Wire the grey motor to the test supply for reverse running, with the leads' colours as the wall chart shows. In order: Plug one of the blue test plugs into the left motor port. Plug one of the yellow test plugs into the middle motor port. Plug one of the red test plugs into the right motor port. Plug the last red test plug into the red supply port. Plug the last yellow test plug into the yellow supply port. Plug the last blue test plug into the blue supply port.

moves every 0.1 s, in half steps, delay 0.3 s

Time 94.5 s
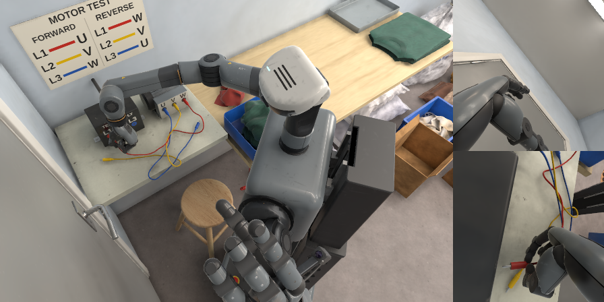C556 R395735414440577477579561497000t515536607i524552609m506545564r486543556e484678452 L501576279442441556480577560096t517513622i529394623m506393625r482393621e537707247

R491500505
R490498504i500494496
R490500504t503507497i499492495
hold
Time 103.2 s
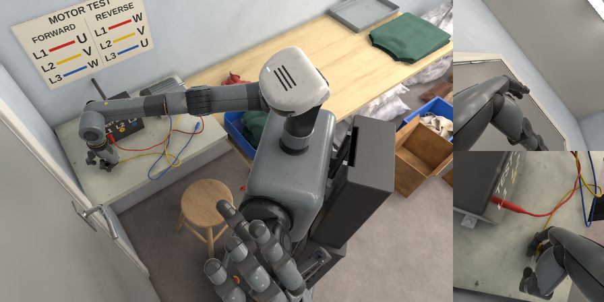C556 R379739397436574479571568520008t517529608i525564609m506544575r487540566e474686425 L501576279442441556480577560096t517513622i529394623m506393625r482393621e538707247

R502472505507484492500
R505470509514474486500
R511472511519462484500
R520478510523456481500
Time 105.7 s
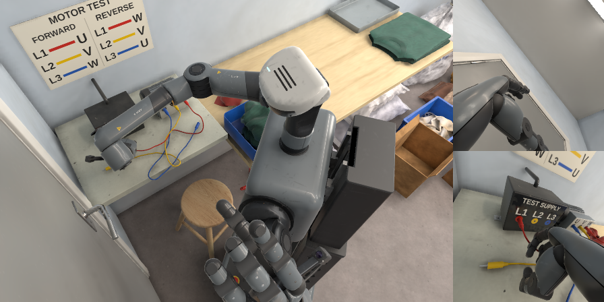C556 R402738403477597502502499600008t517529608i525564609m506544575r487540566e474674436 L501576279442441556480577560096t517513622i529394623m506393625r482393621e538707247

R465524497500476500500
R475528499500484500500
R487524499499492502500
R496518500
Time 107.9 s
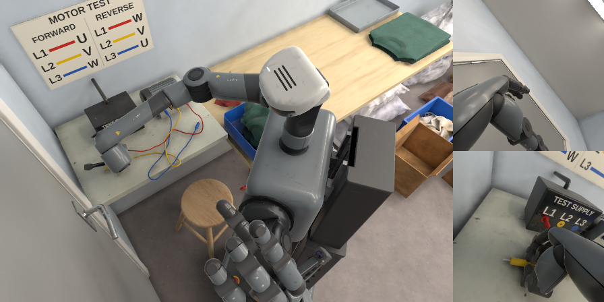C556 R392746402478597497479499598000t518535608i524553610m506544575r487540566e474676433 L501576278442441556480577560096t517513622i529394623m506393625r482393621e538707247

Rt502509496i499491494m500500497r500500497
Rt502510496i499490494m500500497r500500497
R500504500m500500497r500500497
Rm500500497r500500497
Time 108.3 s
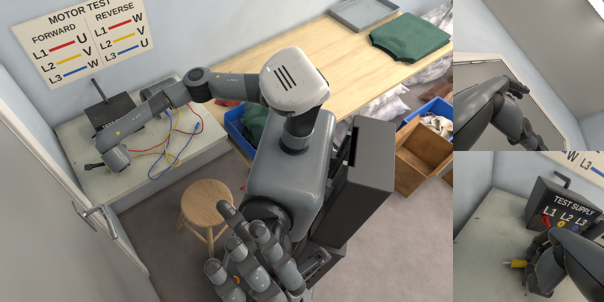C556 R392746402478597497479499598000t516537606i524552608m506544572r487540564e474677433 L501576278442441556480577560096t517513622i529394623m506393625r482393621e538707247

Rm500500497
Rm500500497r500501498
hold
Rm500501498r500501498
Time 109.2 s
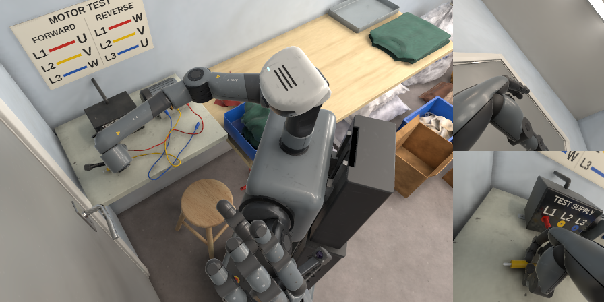C556 R392746402477597497479499598000t516537606i524551608m506545564r487541557e474677433 L501576278442441556480577560096t517513622i529394623m506393625r482393621e538707247

R504480500493516495500t503507498i499493496
R508474501488526493500t503503499i500496498
R513472501483536489500m500500501r500499501
R516472504481544488500m500500502r500499502
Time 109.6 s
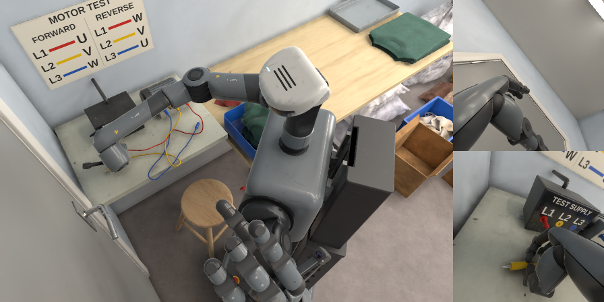C556 R392745402479598496484501599000t515537607i524551609m506545564r486543556e473676433 L501576279442441556480577560096t517513622i529394623m506393625r482393621e538707247

R518474503479548487500r500499502
R523476503476550490500
R525478503473550492500
R527480507474550494500m500500501r500500501
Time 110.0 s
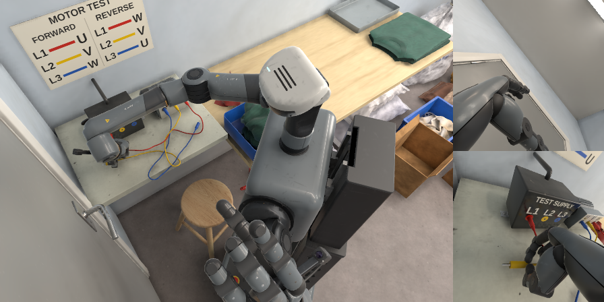C556 R395739402484598488513514598000t516537607i524551609m506544565r487542557e473675431 L501576279442441556480577560096t517513622i529394623m506393625r482393621e538707247

R528482505474550496500m500500502
R531484504473550498500
R531484504473550502500r500500501
R533486504474550505500e529516557
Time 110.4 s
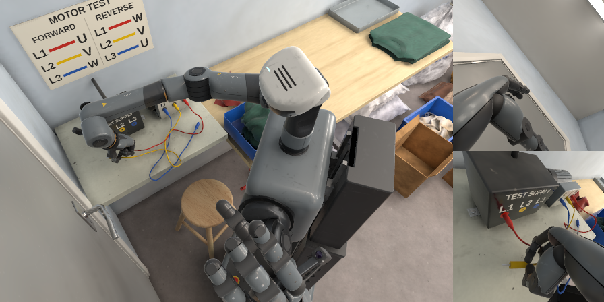C556 R401734402482595476549530582000t516536607i524551609m506545566r487542559e474676433 L501576279442441556480577560096t517513622i529394623m506393625r482393621e538707247

R533488503474548505500e535520557
R535490503476548507500e542534556
R535494505475550509500m500499501r500499501
R530498506478544511500
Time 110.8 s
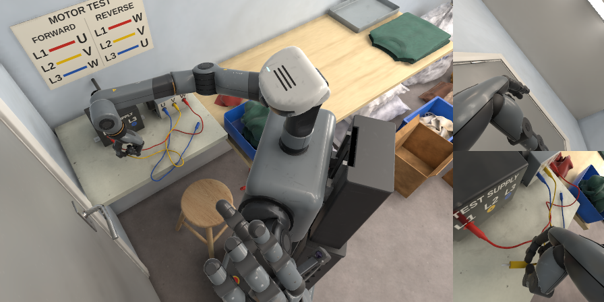C556 R408730403468589467573546551000t516536607i524551609m506545567r487542560e479680444 L501576279442441556480577560096t517513622i529394623m506393625r482393621e538707247

R525504508484534509500m500500502r500499502
R517506507489524506500r500500501
R507506503494514504500m500501500
R502504501m500500498r500501499
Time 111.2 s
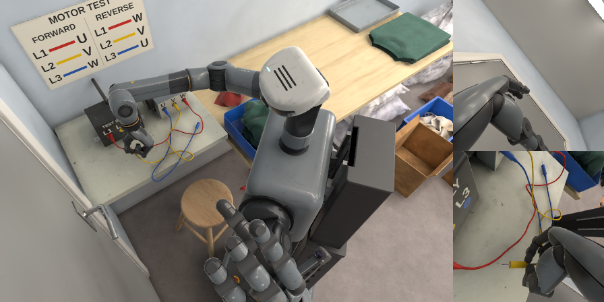C556 R414729403449580467580558515000t516536607i524551609m506544568r487541561e489687455 L501576279442441557480577560096t517513622i529394623m506393625r482393621e538707247

R500502500498500499500r500501498
hold
hold
R495500507500502500500
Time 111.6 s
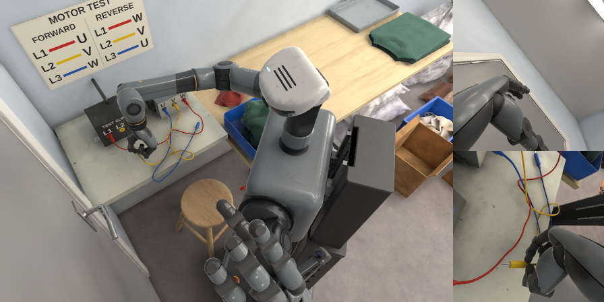C556 R415730404444577469580560506000t516536607i524551609m506544568r487542561e494690459 L501576279442441556480577560096t517513622i529394623m506393625r482393621e538707247

R489502517
R480506529500506500500
R472510538498508499500
R467512545498510499500
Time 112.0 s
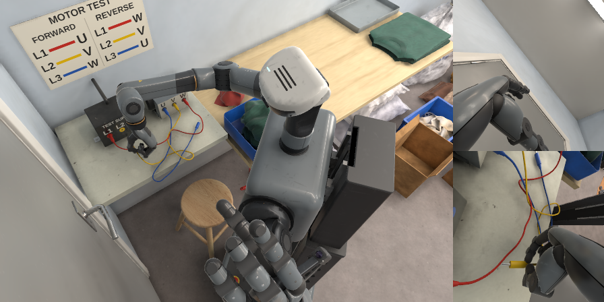C556 R414730406444577469580560505000t516536607i524551609m506544567r487542560e494690459 L501576278442441556480577560096t517513622i529394623m506393625r482393621e538707247

R469516546499510497500
R472514543499508497500
R475512535500504500500
R480508529
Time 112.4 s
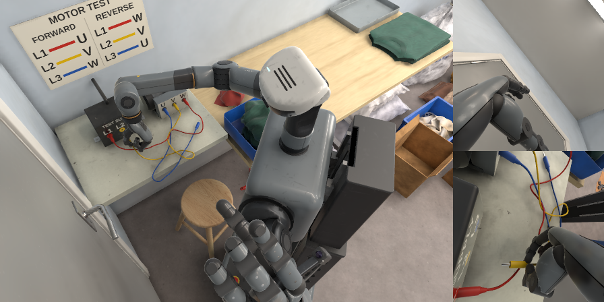C556 R409733414443577471581559499000t516536607i524551609m506544567r487542560e493690459 L501576279442441556480577560096t517513622i529394623m506393625r482393621e538707247

R485504522
R489500517
R491498512500502500500
R493500508
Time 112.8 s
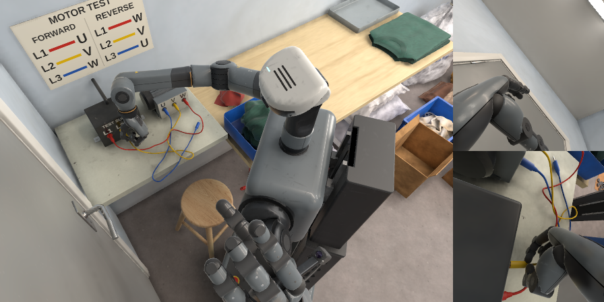C556 R404735421443577473581559497000t516536607i524551609m506544567r487542560e492689458 L501576279442441556480577560096t517513622i529394623m506393625r482393621e538707247

R496500505
hold
R499500504
hold
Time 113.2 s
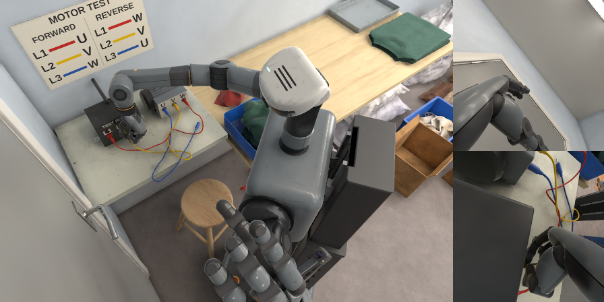C556 R402735424443577473581558496000t516537607i524551609m506544567r487542560e491688457 L501576278442441556480577560096t517513622i529394623m506393625r482393621e538707247

Rm500500501r500499501
R499500504
R494500510m500500502r500499502
R488500519
R485502522
R483502526t503505498i500495497
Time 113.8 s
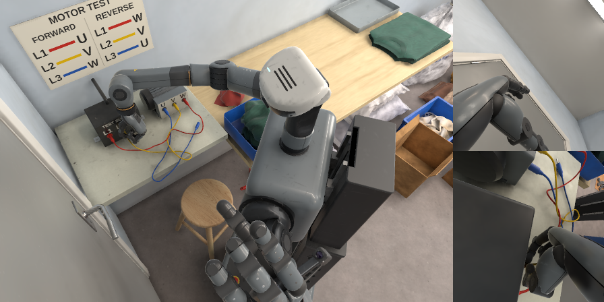C556 R402735424443577473581559496000t516537607i524551609m506544568r487541560e491688457 L501576278442441556480577560096t517513622i529394623m506393625r482393621e538707247

R483502526
R485502526t504506498i499493496m500500499r500501499
hold
Rt505506497i499490495m500500498r500501498 L492498510
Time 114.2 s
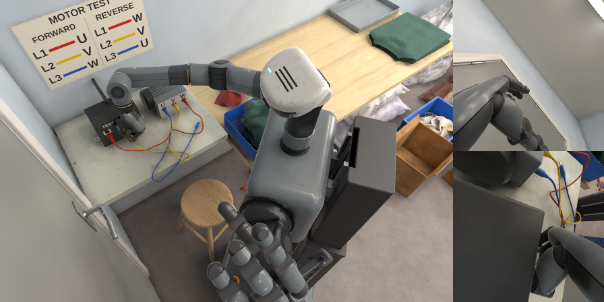C556 R400735426443577472581558496000t514537607i524552610m506544569r487541562e490687456 L502576278442441556480577560096t517513622i529394623m506393625r482393621e538707247

R496504509
R505504498t507507497i499489494m500500498
R507504494
R505502493500500500500t506509495i499490493m500500498r500500498
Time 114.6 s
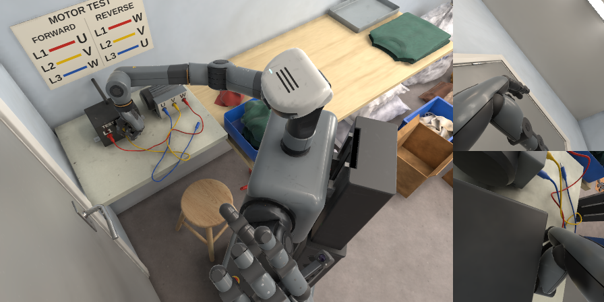C556 R399734427443577472581558497000t511539607i524554610m506544568r487542560e489686456 L502576277442441556480577560096t517513622i529394623m506393625r482393621e539707247

R502500494 L503500499
Rt505512494i499488492m500501498r500501498
hold
hold
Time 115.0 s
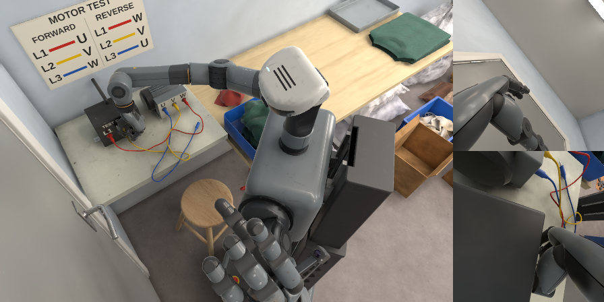C556 R400735427442577473581559496000t514537608i524551610m506544566r487542559e490687457 L501576279442441557480577560096t517513622i529394623m506393625r482393621e539707247

Rt504510495i499491493
Rt504503497i500499496m500499504r500498504
Rt503495500i501509499m500498508r500497507
Rt502492501i501512500m500501507r500500507
R502500501t502492501i501512501m500500506r500500506
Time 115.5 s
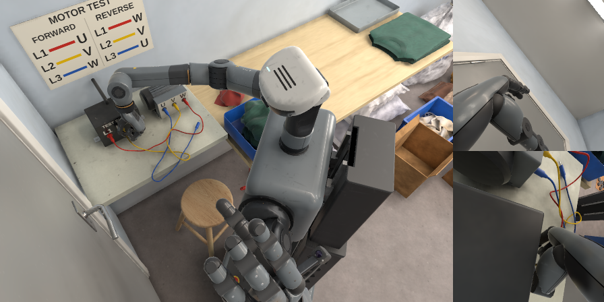C556 R400735426442577473581559496000t514537608i524551610m506545564r486543557e490687457 L501576279442441557480577560096t517513622i529394623m506393625r482393621e538707247

Rt501494500i500505500m500500504
Rt501498500i500501500r500499502
R500500500t500501500
hold
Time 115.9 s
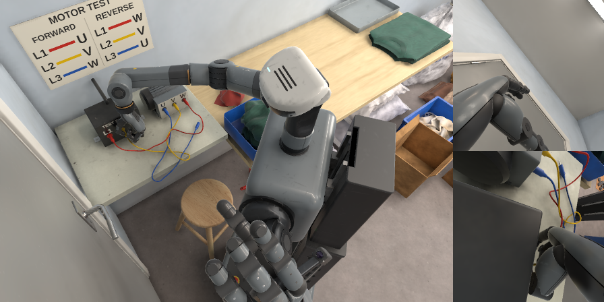C556 R401735426443577473581559496008t517529608i525564609m506544573r487541566e490687457 L501576279442441556480577560096t517513622i529394623m506393625r482393621e538707247

hold
R502498501
R506494502
R512486503
R519480501501500498500
R521478502501502498500
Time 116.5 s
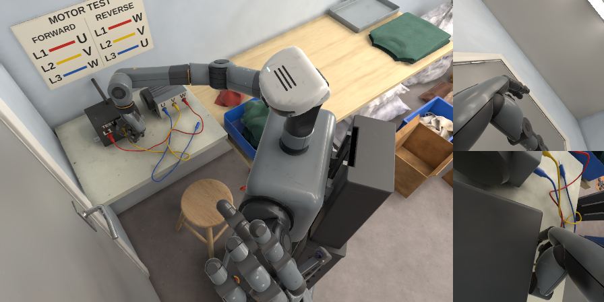C556 R401735426442577473581559496008t517529608i525563609m506544575r487540567e490687457 L501576279442441556480577560096t517513622i529394623m506393625r482393621e538707247

R516482502501502498500
R512488503501502498500
hold
hold
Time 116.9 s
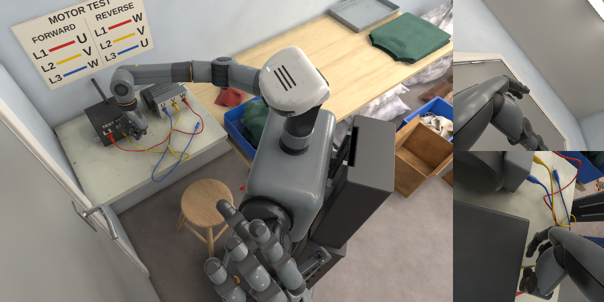C556 R404731426443578474581558496008t517529608i525563609m506544575r487540567e493686460 L501576279442441556480577560096t517513622i529394623m506393625r482393621e538707247

hold
R503500499501502498500
R514502501503506493500
R539508505504514484500e510492513
R568514512507526473500e519478527
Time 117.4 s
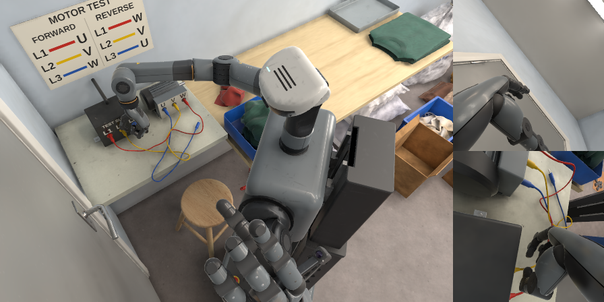C556 R406730426443578475581558495008t517529608i525563609m506544575r487540567e493686461 L501576279442441556480577560096t517513622i529394623m506393625r482393621e538707247

R596520519511536461500e523470533
R619522526515544452500e527468534
R635520530518548445500e533462537
R640514532521550442500e535460536
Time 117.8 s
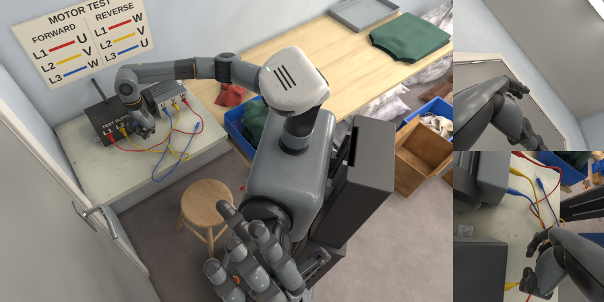C556 R414731428450585483587548488008t517529608i525563609m506544575r487540567e496684464 L501576279442441556480577560096t517513622i529394623m506393625r482393621e538707247

R632508531522548444500e537464532
R610500527519540452500e530472523 Le496500500
R579496518514528465500e522480515
R542498508508516480500
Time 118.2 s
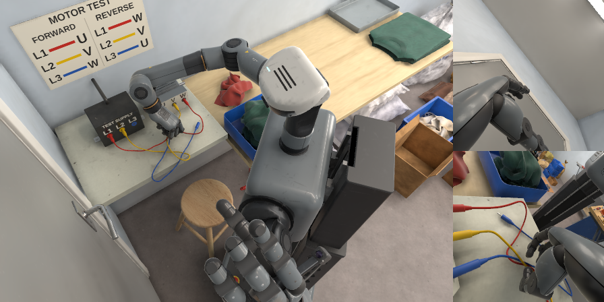C556 R443736434485599507590517460008t517529608i525563609m506544575r487540567e503676472 L501576279442441556480577560096t517513622i529394623m506393625r482393621e538707247

R514500501
hold
hold
R501504507
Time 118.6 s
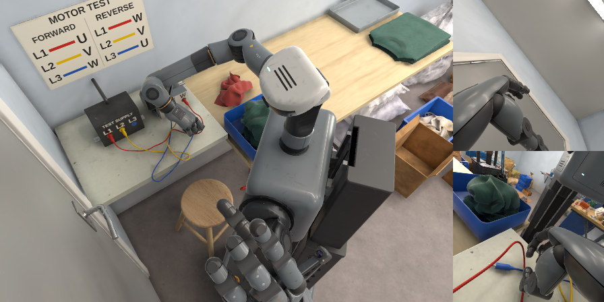C556 R462736438513598518581500442008t517529608i525563609m506544575r487540567e508671475 L501576279442441557480577560096t517513622i529394623m506393625r482393621e538707247

R503508514
R504518521498500499500
R506528524
R503532519
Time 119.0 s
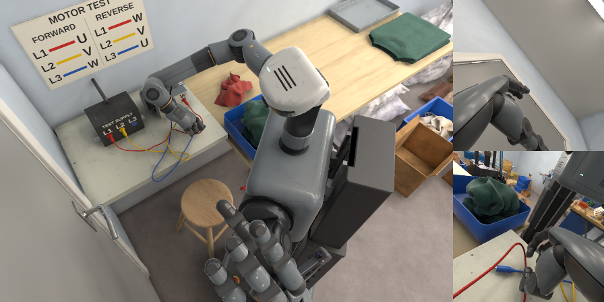C556 R463737439514597518581499441008t517529608i525563609m506544575r487540567e508672475 L501576279442441556480577560096t517513622i529394623m506393625r482393621e538707247

R503532510
R503526503
R502518501
R500510500
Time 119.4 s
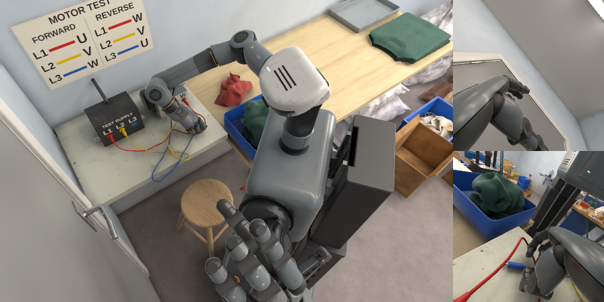C556 R464742443514598517581498441008t517529608i525563609m506544575r487540567e510673476 L501576279442441556480577560096t517513622i529394623m506393625r482393621e538707247

R500506500
R500504500
hold
R500502500
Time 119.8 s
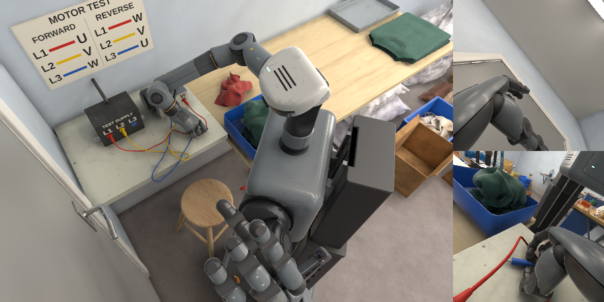C556 R464746443514597517581498441008t517529608i525563609m506544575r487540567e510675476 L501576279442441556480577560096t517513622i529394623m506393625r482393621e538707247

hold
Rt500501500i500497500
Rt500503500i500495500
hold
Rt500503500i500495500
